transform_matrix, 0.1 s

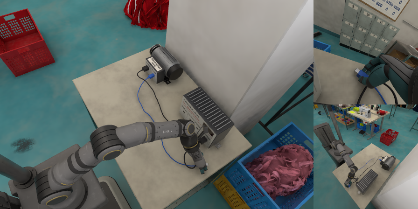R 579 -210 17, 30 -12 -95, -36 -93 1, 12, tips 13 29 103, 17 54 105, 3 53 104. Base. Camera 231 -312 925, 33 43 -84, 82 -57 3
matrix: 0.884 -0.358 0.300 0.579 -0.338 -0.934 -0.120 -0.210 0.323 0.005 -0.946 0.017; gripper: 0.012; thumb: 0.013 0.029 0.103; index: 0.017 0.054 0.105; middle: 0.003 0.053 0.104
base: 0.000 0.000 0.000

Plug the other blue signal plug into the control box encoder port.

matrix: 0.882 -0.358 0.306 0.577 -0.339 -0.934 -0.114 -0.226 0.326 -0.003 -0.945 0.023; gripper: 0.000; thumb: 0.015 0.046 0.096; index: 0.017 0.039 0.100; middle: 0.004 0.048 0.102
